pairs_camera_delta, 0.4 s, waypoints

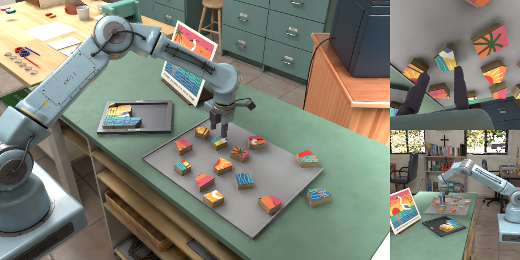R 88 10 1143, 1 81 59, 56 49 -67, 45. Base. Camera 754, -1 -81 -59

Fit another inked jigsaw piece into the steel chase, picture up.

position x=+3 y=+8 z=+4 rotation rx=+0.0 ry=+0.7 rz=-0.1 | base forward=+0 left=+0 turn_left=+0.0
